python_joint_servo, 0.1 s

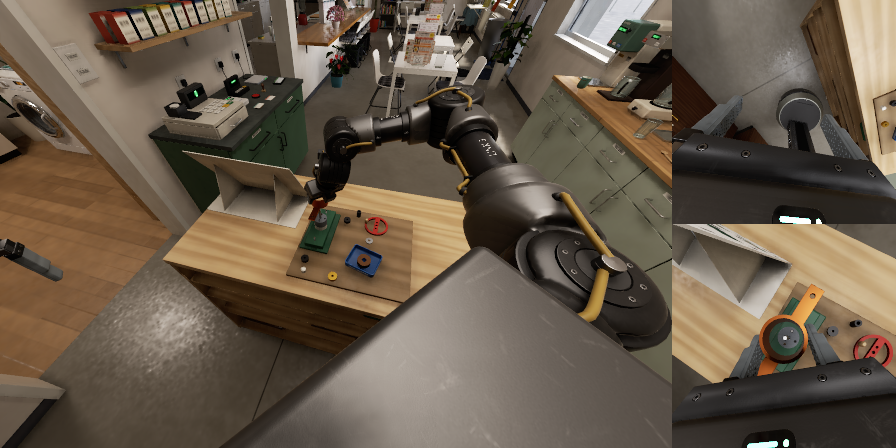R joints 91 45 -103 106 -65 -30 -27, 605 -314 198, 50 -6 -87, -11 -99 0, 58. L joints 119 36 -113 94 -84 23 144, 549 316 360, 0 0 -100, 0 -100 0, 110. Torso joints 870. Head -35 49. Camera 114 -43 713, 54 -37 -76, -57 -82 0
right.servo_j([1.592, 0.778, -1.803, 1.848, -1.134, -0.522, -0.463])
right.gripper.move(0.058)
left.servo_j([2.076, 0.634, -1.968, 1.633, -1.465, 0.395, 2.510])
left.gripper.move(0.110)
torso.move(0.870)
head.move(-0.603, 0.863)

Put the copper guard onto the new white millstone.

right.servo_j([1.513, 0.767, -1.815, 1.803, -1.045, -0.574, -0.529])
right.gripper.move(0.049)
left.servo_j([2.077, 0.635, -1.967, 1.635, -1.465, 0.395, 2.511])
